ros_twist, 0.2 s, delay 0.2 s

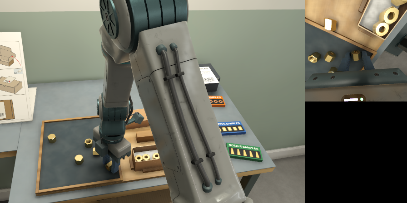R 461 109 832, -2 5 -100, -86 -50 0, 31. Base. Camera -36 171 1509, 72 -25 -65, -25 -96 9

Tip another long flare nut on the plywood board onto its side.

twist: {linear: {x: 0.002, y: -0.006, z: -0.005}, angular: {x: 0.58, y: 0.34, z: 0.00}}
gripper: {position: 0.031}
cmd_vel: {linear: {x: 0.000, y: 0.000}, angular: {z: 0.00}}
